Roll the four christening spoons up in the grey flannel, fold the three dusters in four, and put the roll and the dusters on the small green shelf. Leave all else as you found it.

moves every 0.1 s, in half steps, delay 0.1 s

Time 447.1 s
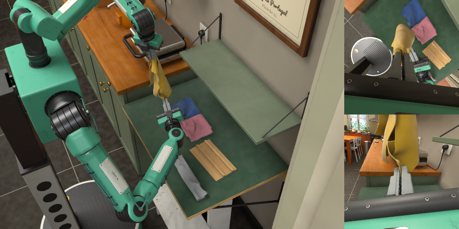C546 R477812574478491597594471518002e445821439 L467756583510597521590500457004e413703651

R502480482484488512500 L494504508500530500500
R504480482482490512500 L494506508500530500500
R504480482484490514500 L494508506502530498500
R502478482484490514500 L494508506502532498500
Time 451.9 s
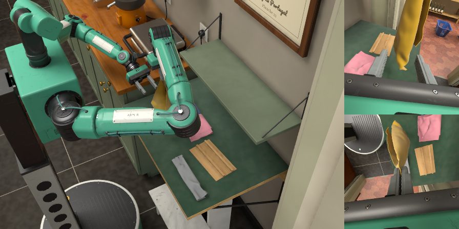C546 R478764556498600503589500545002e497731467 L459810590557528423420500440054e353779685

L482530522488498492500e447564469
L483528524490498492500e453552471
L488518514494500494500e470534479
L494506502496500496503e492516490
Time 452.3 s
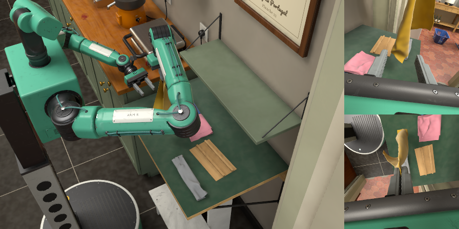C546 R478764556498600503589500545002e497730467 L455817595559518421420500440054e341793679

Le502504498
hold
hold
hold
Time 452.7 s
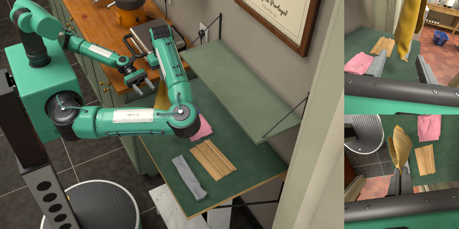C546 R478764556498600503589500545002e497731467 L455817595559517421420500440057e340794678

hold
hold
R498498494
hold
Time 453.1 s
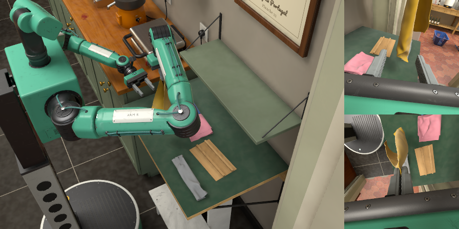C546 R478764556498600503589500545002e497730467 L455817595559517421420500440057e340794678

hold
hold
L498498498
hold
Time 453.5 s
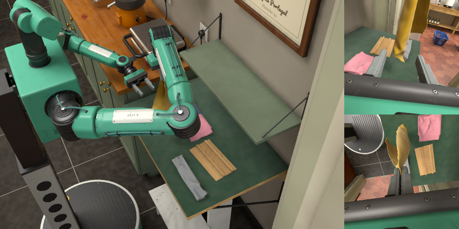C546 R478764556498600503589500545002e497730466 L455817595559517421420500440057e340794678

hold
hold
hold
hold
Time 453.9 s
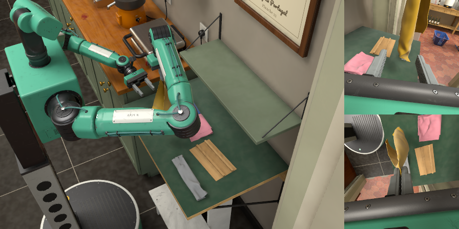C546 R478764556498600503589500545002e497730466 L455817594559517421420500440057e340794678

hold
hold
hold
hold
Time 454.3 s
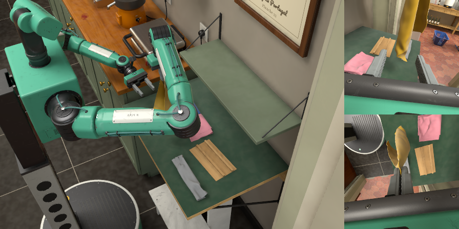C546 R478764556498600503589500545002e497730466 L455817594559517421420500440057e340794678

hold
hold
hold
hold
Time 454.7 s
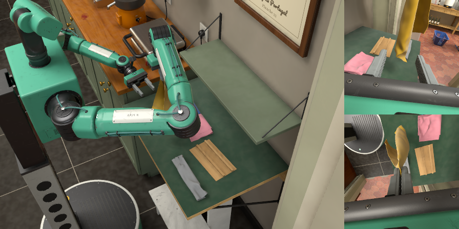C546 R478764556498600503589500545002e497730466 L455817594559517421420500440057e340794678

hold
hold
hold
hold
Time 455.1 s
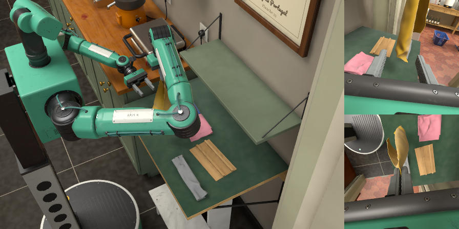C546 R478764556498600503589500545002e497730466 L455817594559517421420500440057e340794678

hold
hold
hold
hold
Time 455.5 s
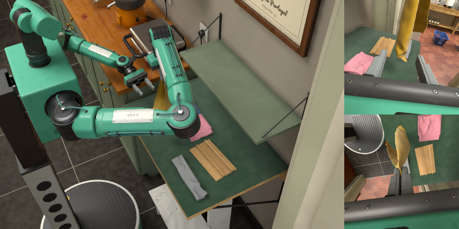C546 R478764556498600503589500545002e497730466 L455817594559517421420500440057e340794678

hold
hold
hold
hold
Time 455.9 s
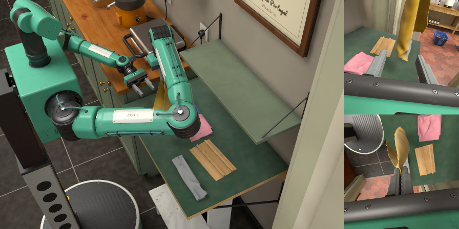C546 R478764556498600503589500545002e497730466 L455817594559517421420500440057e340794678

hold
hold
hold
hold
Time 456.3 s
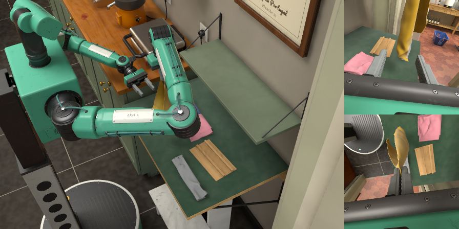C546 R478764556498600503589500545002e497730466 L455817594559517421420500440057e340794678

hold
hold
hold
hold
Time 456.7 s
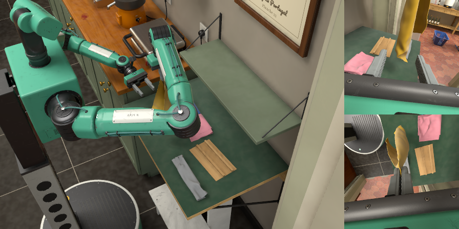C546 R478764556498600503589500545002e497730466 L455817594559517421420500440057e340794678

hold
hold
hold
hold
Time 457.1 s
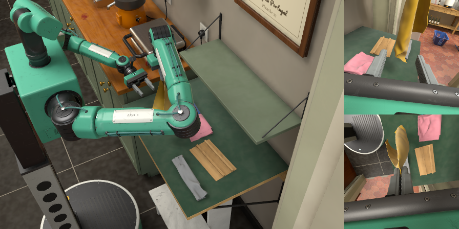C546 R478764556498600503589500545002e497730466 L455817594559517421420500440057e340794678

hold
hold
hold
hold
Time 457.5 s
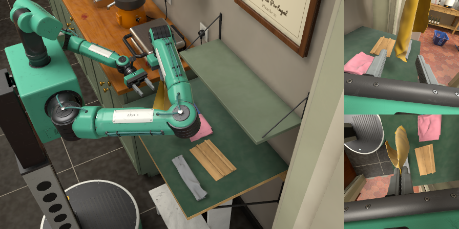C546 R478764556498600503589500545002e497730466 L455817594559517421420500440057e340794678

hold
hold
hold
hold
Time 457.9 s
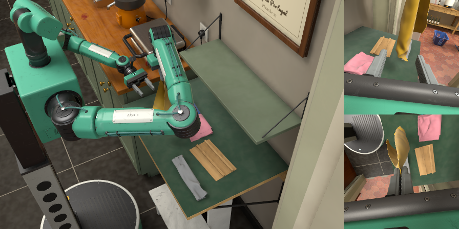C546 R478764556498600503589500545002e497730466 L455817594559517421420500440057e340794678

hold
hold
L499488462500504500493
L500476426498510500487
L502474418498510498500
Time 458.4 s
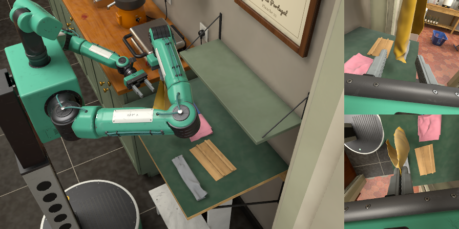C546 R478764556498600503589500545002e497730466 L455816589558516420419500442045e341795678

L504480428498510498495
L505486440498510498500
L507492452498508498496
L511496460e540504491
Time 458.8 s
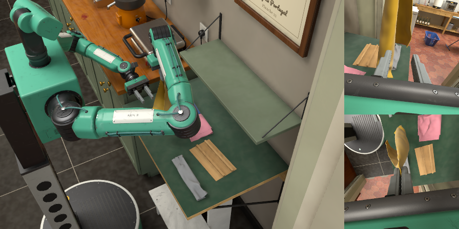C546 R478764556498600503589500545002e497730466 L457812574552514416415500448035e352797676

L513498466500500500497e540498495
L511500470e534500493
L509504474500500500496e528502493
L508504478e522504490
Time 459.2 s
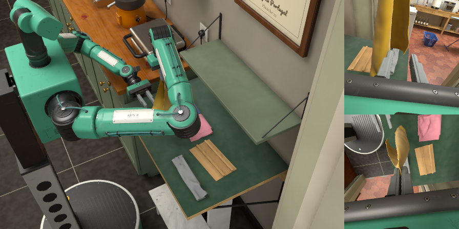C546 R478764556498600503589500545002e497731466 L459812567551514415414500448028e360797674

L504506484
L500504492
hold
hold
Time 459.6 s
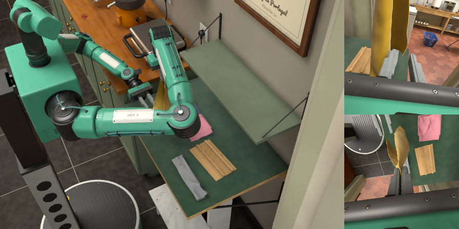C546 R478764556498600503589500545002e497730466 L461814565551514415414500448028e363798673

hold
hold
hold
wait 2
L502498484
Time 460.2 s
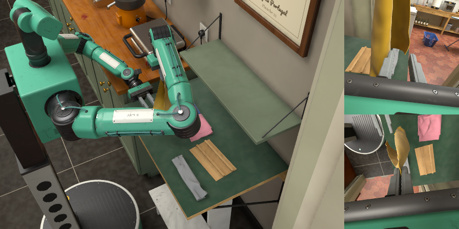C546 R478764556498600503589500545002e497730466 L461814565551514415414500448028e363798673

L507500470
L511500468
L511500476
L510502480
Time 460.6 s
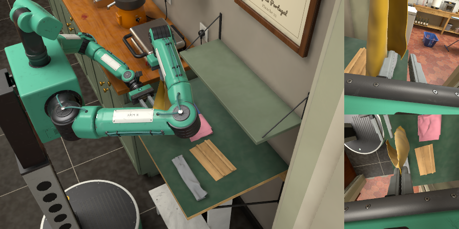C546 R478764556498600503589500545002e497730466 L462814560551514415414500449028e368798671

L508502480
L508500480
L508500482
L504500488
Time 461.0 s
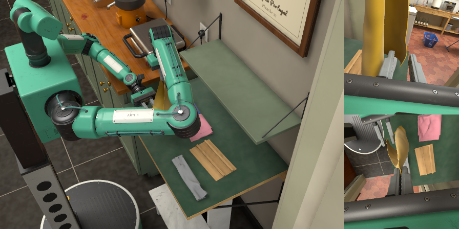C546 R478764556498600503589500545002e497730466 L465814556551513415414500448028e373798670

hold
hold
L496498500500500500493
hold
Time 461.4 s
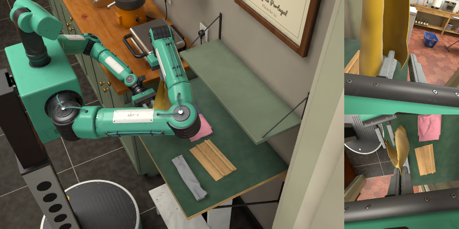C546 R478764556498600503589500545002e497730466 L466815555551514415414500449028e375798669

hold
hold
L498500498500500500493
hold
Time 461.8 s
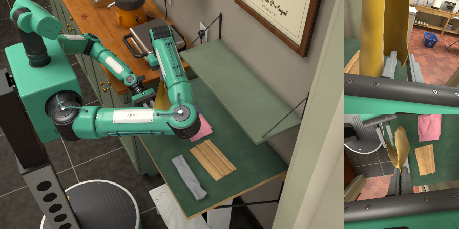C546 R478764556498600503589500545002e497730466 L466815555551514415414500449021e375798669

L498498500
L498496500502500500495
hold
hold
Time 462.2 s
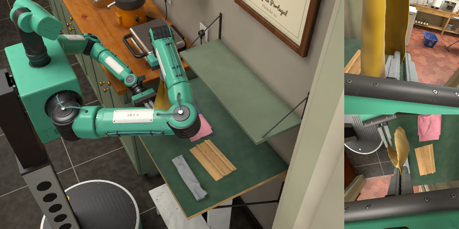C546 R478764556498600503589500545002e497730466 L466815555551514415414500449007e375797669

hold
L498498498500500500495
hold
hold
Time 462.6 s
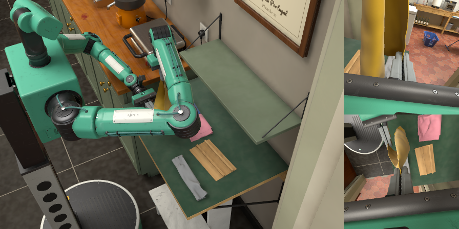C546 R478764556498600503589500545002e497730466 L466815554551514415414500449002e376796669

hold
hold
hold
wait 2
R492500496 L488496518510502506500
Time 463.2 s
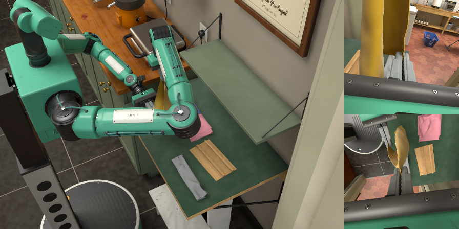C546 R478764556498600503589500545002e497730466 L466815554551514415414500449002e376796669

R488502494 L479492536522502512500
R488504494 L477488542526502513500e551340553
R490506492502500500500 L479490540526504515500
R488508492 L477490538526504515500
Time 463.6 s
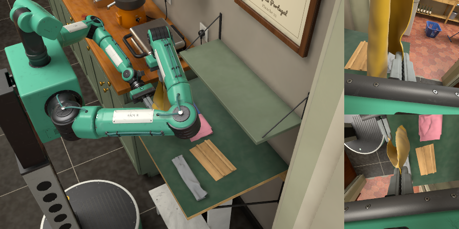C546 R477764555498600503590500545002e496731466 L463814561549527417414500449002e383773678

R488510490 L477490538526504515500
R488512490502500502500 L477488538526502515500
R488512492 L475488537528502515500
R490516490 L475488537530504515500
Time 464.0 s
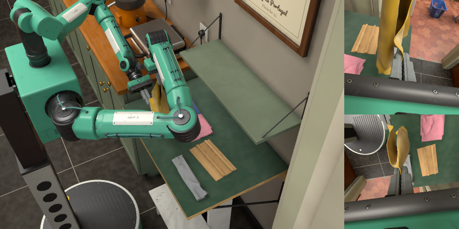C546 R475767553498600505590500545002e496733463 L458811570543547423413500451002e391739679

R490522488502500502500 L475488537528504517500
R490528486504500502500 L475488539528502515500
R492532486 L473488537528502515500
R492534484504498502500 L473488531528504515500
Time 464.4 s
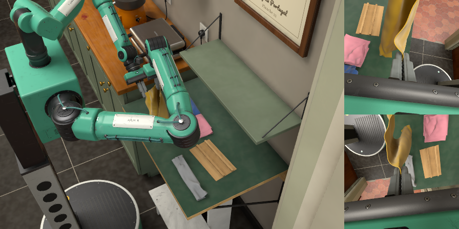C546 R473772551497600506590500544002e496736460 L454809579536566434412500452002e392714674

R492536486 L475488531528504515500
R492536490504500500500 L479488528526504515500e490468490
R490534494 L481490524524502513500e492484496
R490534496502500502500 L484492522522502510500e496492498
